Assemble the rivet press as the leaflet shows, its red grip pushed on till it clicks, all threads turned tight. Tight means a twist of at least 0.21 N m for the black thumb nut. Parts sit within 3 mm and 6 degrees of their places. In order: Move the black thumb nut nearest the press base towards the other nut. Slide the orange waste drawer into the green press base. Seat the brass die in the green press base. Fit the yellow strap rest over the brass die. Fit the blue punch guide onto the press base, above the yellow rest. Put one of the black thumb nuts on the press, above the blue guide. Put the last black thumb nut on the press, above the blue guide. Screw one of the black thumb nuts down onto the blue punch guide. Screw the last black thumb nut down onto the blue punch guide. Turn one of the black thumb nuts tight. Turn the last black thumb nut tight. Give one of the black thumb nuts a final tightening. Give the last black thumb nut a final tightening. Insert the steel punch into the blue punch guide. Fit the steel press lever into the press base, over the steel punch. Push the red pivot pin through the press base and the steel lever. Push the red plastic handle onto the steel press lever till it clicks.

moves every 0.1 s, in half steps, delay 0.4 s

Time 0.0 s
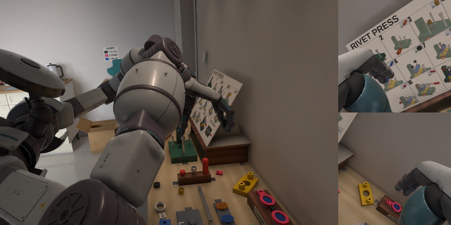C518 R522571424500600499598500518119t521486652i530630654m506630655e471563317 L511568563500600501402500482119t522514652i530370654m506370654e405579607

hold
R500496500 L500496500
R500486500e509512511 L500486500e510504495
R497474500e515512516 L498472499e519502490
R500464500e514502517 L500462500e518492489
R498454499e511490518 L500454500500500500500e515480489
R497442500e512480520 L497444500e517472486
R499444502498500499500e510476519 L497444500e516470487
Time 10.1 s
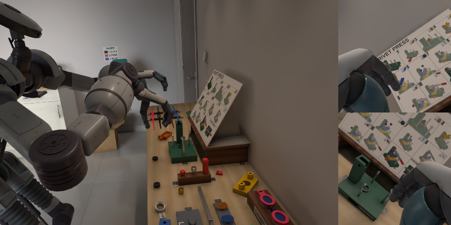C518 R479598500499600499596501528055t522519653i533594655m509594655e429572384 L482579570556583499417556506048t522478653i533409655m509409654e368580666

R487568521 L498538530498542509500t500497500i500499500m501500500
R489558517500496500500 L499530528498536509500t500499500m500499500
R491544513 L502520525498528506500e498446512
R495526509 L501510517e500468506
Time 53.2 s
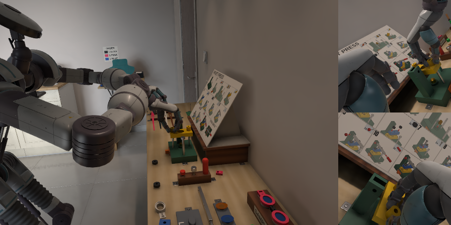C518 R496610523512599501599488508009t522544653i534576654m509570654e444567406 L480599578539587471431549554054t522479653i534405655m509405654e350564676

hold
hold
R500506500
R500502500500502500500
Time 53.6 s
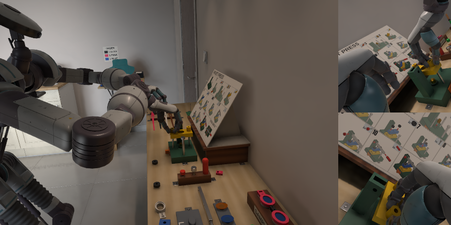C518 R496611524513599502599487507009t521544652i534576654m509570654e444568406 L480599578539587471431549554054t522479653i534405655m509405654e350564676

hold
R499504502500504500500
hold
Rt505525490
R500502500500502500500
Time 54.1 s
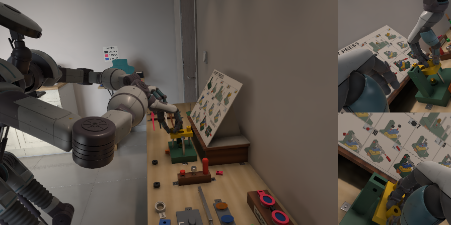C518 R496610524513599502599487506009t521544652i534576654m509570654e444569406 L480599578539587471431549554054t522479653i534405655m509405654e350564676

R501502498
hold
hold
hold
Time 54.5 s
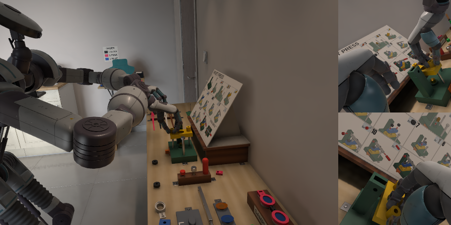C518 R496611524513599501599487505009t521544653i534575654m509570654e444569407 L480599578539587471431549554054t522479653i534405655m509405654e350564676

hold
R499514502
R500530500498500499500e497508503
R500542500e496512502
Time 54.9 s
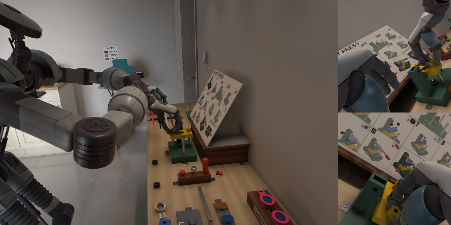C518 R496611524513599501599487504009t521544652i534575654m509570654e444569407 L480599578539587471431549554054t522479653i534405655m509405654e350564676

R502538501498500499500
R500540500
R500536500
R500534500
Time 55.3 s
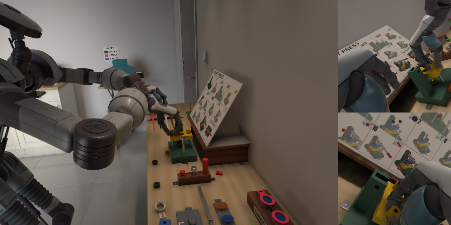C518 R496615524513599501599487504009t521544652i534575654m509570654e444571407 L480599578539587471431549554054t522479653i534405655m509405654e350564676

R502524501i496479491
R500512500
hold
hold
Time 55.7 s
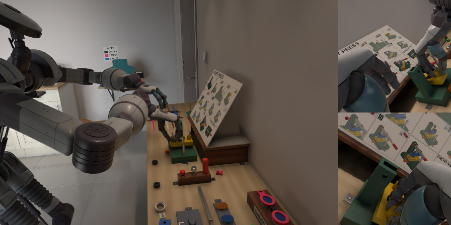C518 R496624524513599500599487504009t521544652i534575654m509570654e443575408 L480599578539587471431549554054t522479653i534405655m509405654e350564676

hold
Rt503513496i498489496m500497499
Rt500499500i500499500m500499500
Ri500501500m500501500
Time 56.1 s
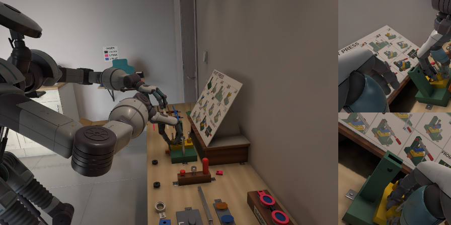C518 R496626524513599500599487504009t521543652i534575654m509570654e442576408 L480599578539587471431549554054t522479653i534405655m509405654e350564676

hold
R500502500t500500499i500501500m500502500
Rt500499500m500502500
Rt500495500i500504500m500506500
Rt500492500i499508499m500512500
Rt500494500m500512500
Ri499503500m500506500
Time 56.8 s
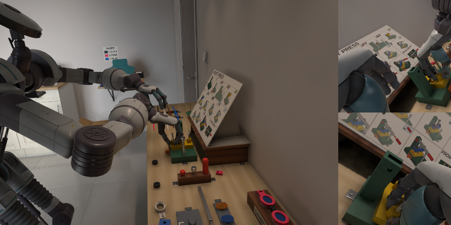C518 R496626524513599500599487504014t521541652i535578655m509572654e442576408 L480599578539587471431549554054t522479653i534405655m509405654e350564676

R500490500t500499501i500499501m500501501
R500472500i500497501e507480501
R500454500m500499500e510472501
R500444500e510470501
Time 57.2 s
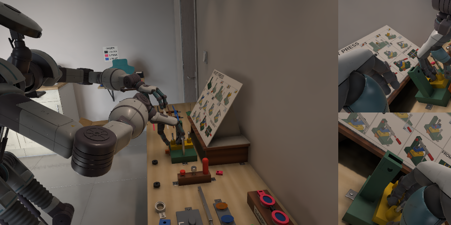C518 R496626524513599500599487504030t521534653i534585654m509584654e442576408 L480599578539587471431549554054t522479653i534405655m509405654e350564676

R500446500e509474502
R500454500
R500470500
R500488500
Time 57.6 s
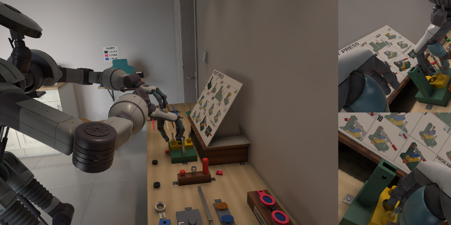C518 R496616524513599500599487504029t521533653i534582655m509583654e444571407 L480599578539587471431549554054t522479653i534405655m509405654e350564676

hold
hold
R499478483497502500500t501497500i500503500m500503500
R498460462t501494500i500507500m500507500
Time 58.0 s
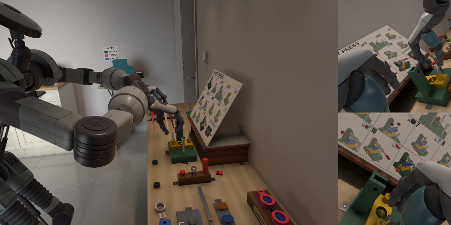C518 R496611524513599500599487504028t521533654i534582655m509582654e445568408 L480599578539587471431549554054t522479653i534405655m509405654e350564676

R497460432497502503500t500491500i500510500m500509500e481470445
R495476407496504505500t500489500i500511500m500511500e469472426
R494488393496504505500t500489500i500511500m500511500e458478414
R496496391496504505500e451484413
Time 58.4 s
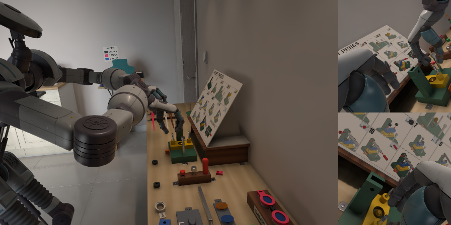C518 R496607520514599499599487503034t521531654i534585655m509585654e444566405 L480599578539587470431549553054t522479653i534405655m509405654e350564676

R496502391496504505500e445486414
R496500394497504503500e441482418
R494502393496504505500e437482420
R494502390496504505500e434480423
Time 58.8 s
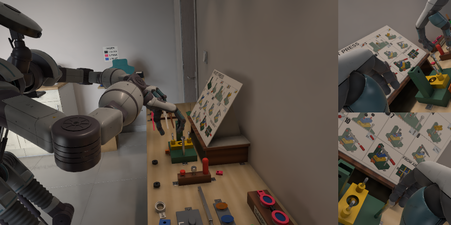C518 R494604496510599496599490501060t521518654i534599655m509599654e435562388 L480599578539587470431549554054t522479653i534405655m509405654e350564676

R494506390496504505500e430480425
R496510391496504505500e429482432
R496514394496504505500e427482435
R496524394496504505500e427488443
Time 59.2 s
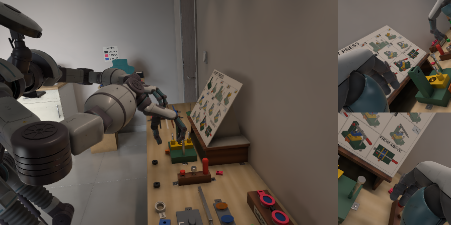C518 R493604476508599493600492499061t521517654i534599655m509600654e422558371 L480599578539587470431549553054t522479653i534405655m509405654e350564676

R495530395495504503500e428488446
R495534395496504502500e428486452
R496536397497504503500e430486456
R496536397497504503500e432482460
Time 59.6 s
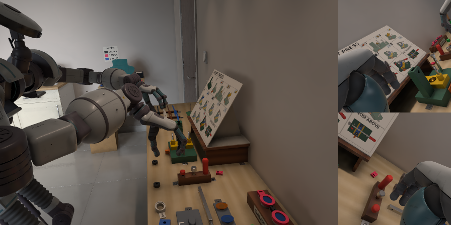C518 R492607453505599491600495496062t521517654i534599655m509600654e406554357 L480599578539587470431549553054t522479653i534405655m509405654e350564676

R495536398496504505500
R495536398496504505500
R495536401497504503500
R495534407497504503500
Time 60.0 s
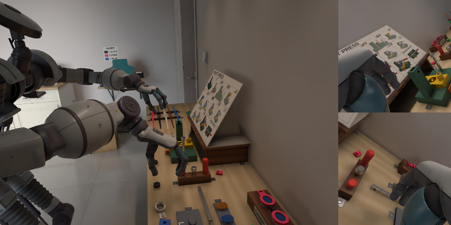C518 R490615431502599488600497494062t521517654i534599655m509600654e391551348 L480599578539587470431549554054t522479653i534405655m509405654e350564676

R497528424
R498518443499502502500
R499510470
hold
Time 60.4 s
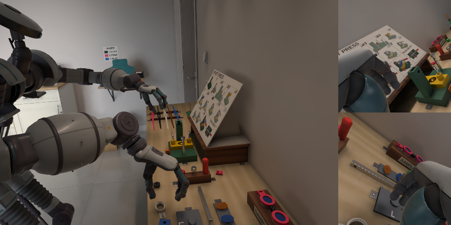C518 R489622411499599486600500491062t521517654i534599655m509600654e379548343 L480599578539587470431549554054t522479653i534405655m509405654e350564676

R500500500
hold
R500502500t500505500i500498500m500499500
R497518500497500500500t500507500i500495500m500495500
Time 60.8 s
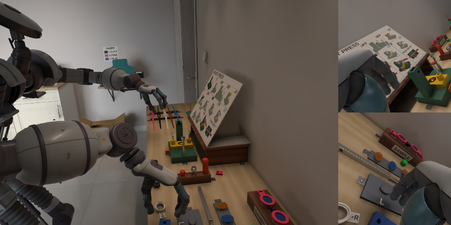C518 R489625403498599485599501490062t521517654i534599655m509600654e375547341 L480599578539587471431549554054t522479653i534405655m509405654e350564676

R494536500
R493550502i500495500m500495500
R494552500t500499500i500499500m500499500
R497544500t500506499i500496500m500497500
R498534499t500501500i500498500m500499501
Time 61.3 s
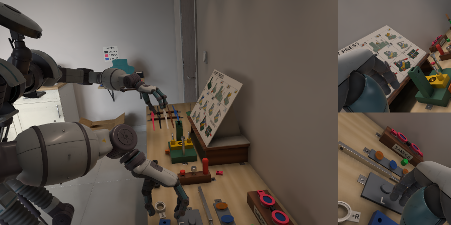C518 R488630403498599484599501490051t521524654i534595655m509595654e376548341 L480599578539587471431549554054t522479653i534405655m509405654e350564676

R500518500t500502500m500499500
Rt500498500m500499500
hold
Rm500499500
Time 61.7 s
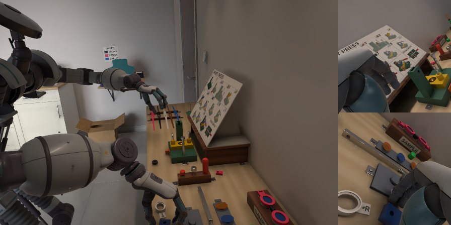C518 R487638403498599484599501490045t522527653i534591655m509593654e377551342 L480599578539587471431549554054t522479653i534405655m509405654e350564676

Rt500502500i500498500m500499500
Rt500505500i500495500m500495500
hold
Rt500504500i500495500m500495500
Rt500504500i500494500m500495500
Rm500495500
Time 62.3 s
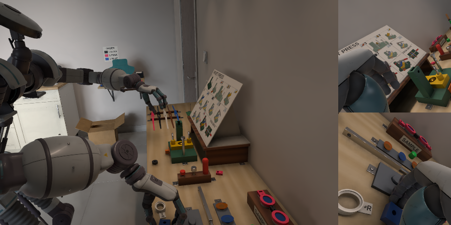C518 R487638403498599484599500490045t521526653i533590655m509591654e377551342 L480599578539587471431549554054t522479653i534405655m509405654e350564676

Rt500504500i500494500m500499500
Rt500499500i500493500m500501500
hold
Rt501511497i500493498m500494498
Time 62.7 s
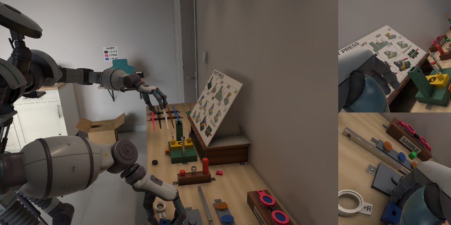C518 R488638403498599484599500490034t522531653i533586655m509585655e377551342 L480599578539587471431549554054t522479653i534405655m509405654e350564676

Rt502525493i499489496m500488496
Rt503535488i498485494m499484494
R497500500t503532490i498484495
R497476503
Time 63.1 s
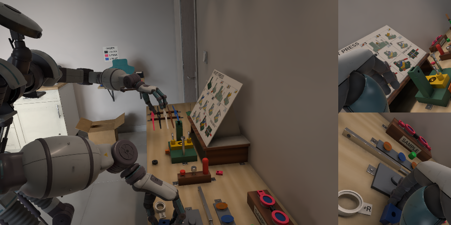C518 R488638403499599484599500490033t521530653i534582656m509585655e377551342 L480599578539587471431549554054t522479653i534405655m509405654e350564676

R497450513499494502500
R494444550500480500500t503528491i498485496m500487495e504486501
R490458589500466500500t503531490i498484495m500485495e520492507
R489468609500458500500
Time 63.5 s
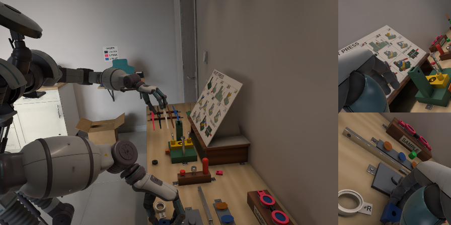C518 R487638403498599484599500490028t522534653i534582655m509583654e376551342 L480599578539587471431549554054t522479653i534405655m509405654e350564676

R488474613499458502500m499485494
R488472613500456500500
R486474612502456501500
R486472612502456501500e547506522
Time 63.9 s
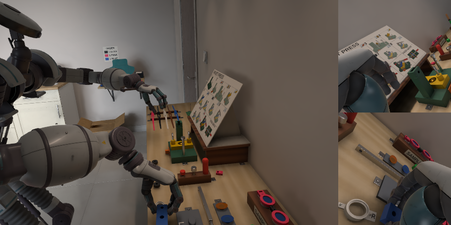C518 R486628416501599484600500507028t522534653i534582655m510583654e379549343 L480599578539587471431549554054t522479653i534405655m509405654e350564676

R488472613500456500500e555506528
R489472612500456500500e558508531
R489474612502458501500e561512536
R487472610502458501500e563506538
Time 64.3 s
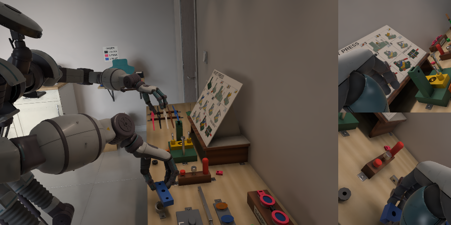C518 R483622442506599485591501542028t522534653i534582655m509583654e388552347 L480599578539587471431549554054t522479653i534405655m509405654e350564676

R489470612500456500500
R487474610500456500500
R489472612502458501500
R487472610502458501500e570500557
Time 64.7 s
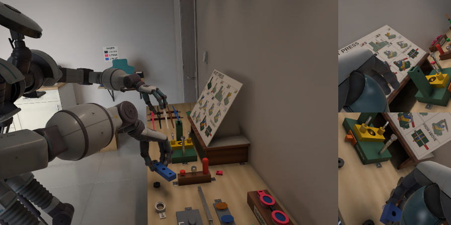C518 R481617463510599487576501565028t522534653i534582655m509583654e401553354 L480599578539587471431549554054t522479653i534405655m509405654e350564676

R487472610500456500500e572496564
R489472612501456498500e571496568
R492472611503456500500e570498575
R510476606502454501500e570498584
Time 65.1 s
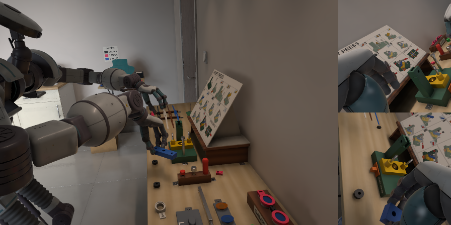C518 R479611487513599491552501586028t522534653i534582655m509583654e417555365 L480599578539587471431549554054t522479653i534405655m509405654e350564676

R533478597500452500500e568498590
R564490573500456500500e558504583
R584504546501462498500t504531490m499484494e546510573
R578518522501478498500e528516553
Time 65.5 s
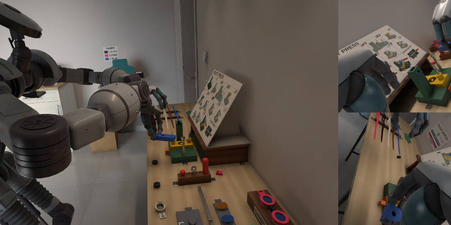C518 R478605513515599496517501599028t522534653i534582655m509583654e432554381 L480599578539587471431549554054t522479653i534405655m509405654e350564676

R558522510501492498500e515514534
R530514502501498498500
hold
hold
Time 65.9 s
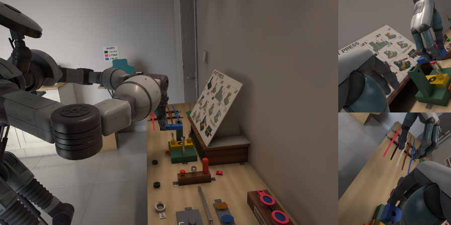C518 R493606524515599500490501600028t522534653i534582655m510583654e442556397 L480599578539587471431549554054t522479653i534405655m509405654e350564676

hold
R503508500502502494500
R504516498503502490500
R501520496502502491500
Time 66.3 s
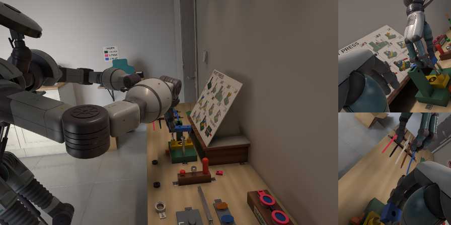C518 R497608525515599501489501599028t522534653i534582655m510583654e443557399 L480599578539587471431549554054t522479653i534405655m509405654e350564676

R500518497
R500520500
R502518501
R500512500501500498500
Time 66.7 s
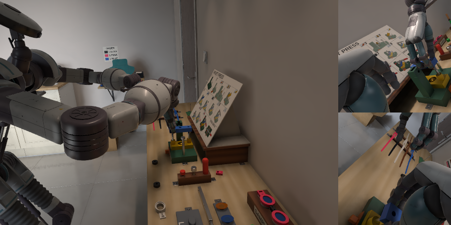C518 R498610525520598502490500600028t522534653i534582655m510583654e442558397 L480599578539587471431549554054t522479653i534405655m509405654e350564676

hold
hold
hold
R500504500
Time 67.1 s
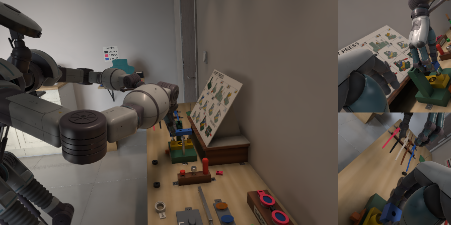C518 R498614525521598502490500600028t522534653i534582655m510583654e441560397 L480599578539587471431549554054t522479653i534405655m509405654e350564676

R499510502501502498500
R497512500
R498510499
hold
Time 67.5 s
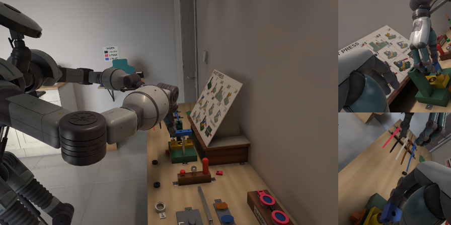C518 R498614524521598503490499600028t522534653i534582655m510583654e441561397 L480599578539587471431549554054t522479653i534405655m509405654e350564676

hold
hold
R500506500500500497500
R500516500
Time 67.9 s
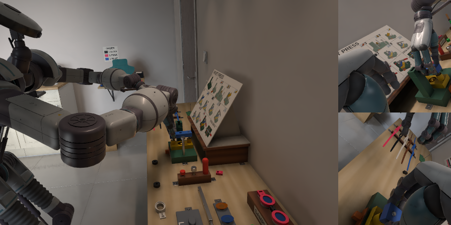C518 R497617524522598503491499600028t522534653i534582655m510583654e441562396 L480599578539587471431549554054t522479653i534405655m509405654e350564676

R500518500
R501512498501498498500
R501506498
hold
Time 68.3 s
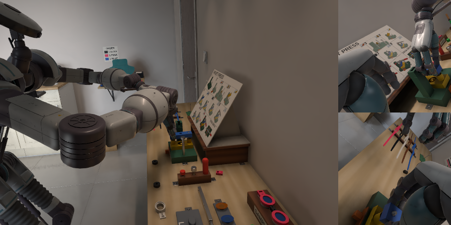C518 R497618524522597503491499600028t522534653i534582655m510583654e440563396 L480599578539587471431549554054t522479653i534405655m509405654e350564676

hold
hold
R500504500t503523493i498488497m499488495
Rt501508498i499496499m499496498
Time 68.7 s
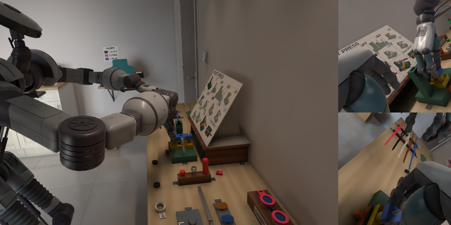C518 R497620524523597504490498600028t522534653i534582655m510583654e440564396 L480599578539587471431549554054t522479653i534405655m509405654e350564676

Rt500499500i500501500m500501500
hold
Rt500499500i500501500
Rm500501500
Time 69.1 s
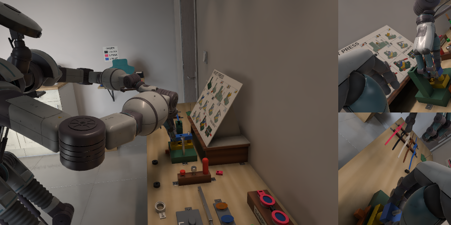C518 R497620524523597504490498600029t522534653i534582655m510583654e440564396 L480599578539587471431549554054t522479653i534405655m509405654e350564676

Rt500498500i500503500m500503500
Rt500494500i500506500m500506500
Rt500494500i500505500m500507500
Rt500496500m499504500
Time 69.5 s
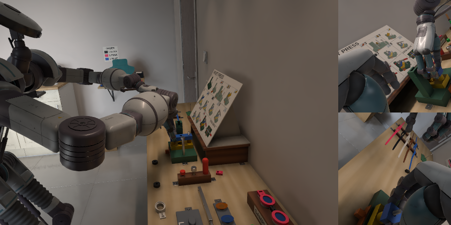C518 R497620524523597504490498600033t522531653i534584655m510585655e440564396 L480599578539587471431549554054t522479653i534405655m509405654e350564676

R500496500t500499500m499502500e503490500
R500478500
R502458501
R502450501
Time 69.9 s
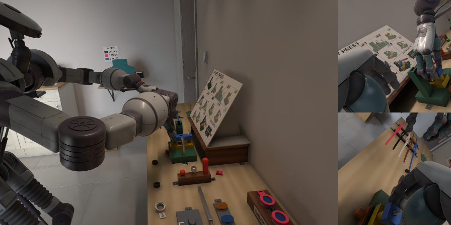C518 R497620524523597504490498600044t522526653i534590655m509591654e440564396 L480599578539587471431549554054t522479653i534405655m509405654e350564676

R500456500
R500474500m499500500
hold
hold
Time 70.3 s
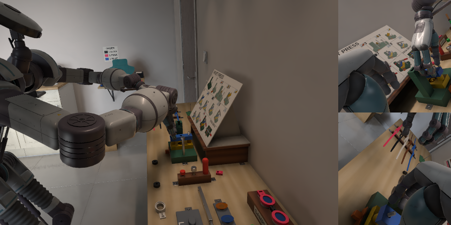C518 R497614524523597504490498599044t522526653i534590655m509591654e441560396 L480599578539587471431549554054t522479653i534405655m509405654e350564676

Rm500499500
R498500499499502502500t500498500i500502500m500502500
R486506485499506504500m500503500
R472514468499510507500
R457522452500512513500m500501500e471500451
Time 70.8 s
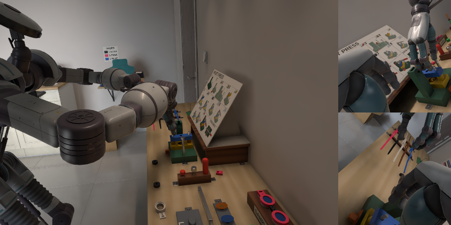C518 R497610524523597504490498599044t522526653i534590655m509591654e441559396 L480599578539587471431549554054t522479653i534405655m509405654e350564676

R447524442500514516500m500499500
R441530437499516517500
R441534437499518517500
R446540443499518517500
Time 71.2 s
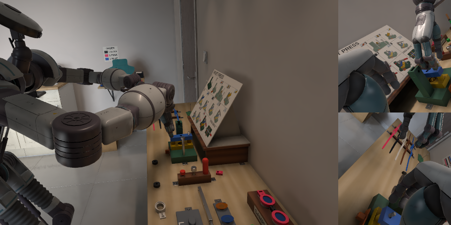C518 R492613519518598502496499600048t522524653i534592655m509594654e437559390 L480599578539587470431549553054t522479653i534405655m509405654e350564676

R457542452498516514500
R469544466500512513500e474506472
R481536479499508510500
R491522489
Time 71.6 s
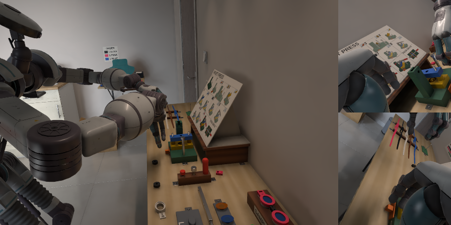C518 R479620506507600500509500600047t522524653i534592655m509592654e428561378 L480599578539587470431549554054t522479653i534405655m509405654e350564676

R497508497499502502500
hold
hold
R503526503502500501500t500501500i500497500m500498500
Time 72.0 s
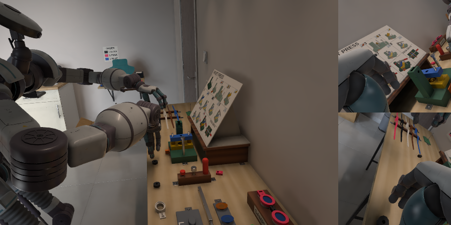C518 R474627500500600499516501599047t522524653i534592655m509592654e423562373 L480599578539587471431549554054t522479653i534405655m509405654e350564676

R506552505t500504500i500495500m500495500
R505562504
R503548503t499500500i500499500m501500500
R502528501t500507499i499496499m500497499
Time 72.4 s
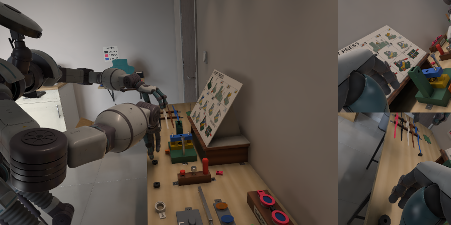C518 R474631501499600499516501599046t522525653i534590655m509591654e423563374 L480599578539587471431549554054t522479653i534405655m509405654e350564676

R500510500t499500500i499500500m500499500
Rt500501500i500499500m500499500
Rt500506499i500496499m500496499
Rt501509499i500494499
